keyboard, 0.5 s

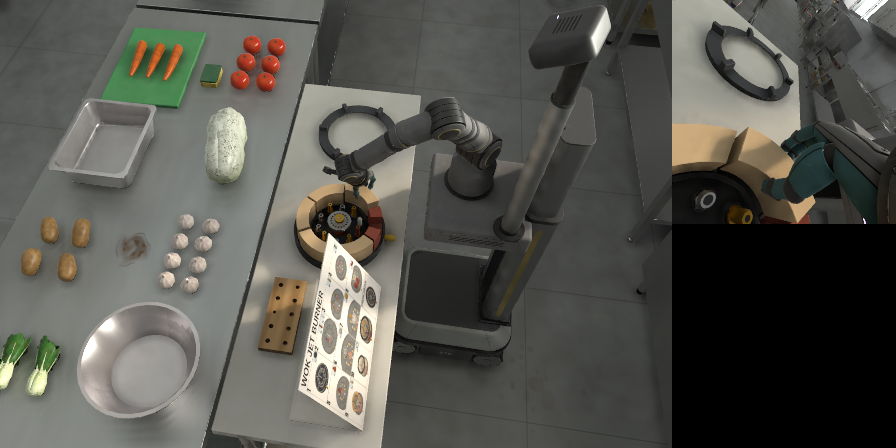R 62 1460 1100, -4 99 -11, 61 11 78, 32, tips 13 16 104, 18 60 105, 3 60 105. Base. Camera 1560, -1 83 56, 100 1 0

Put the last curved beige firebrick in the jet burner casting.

> f11 x15
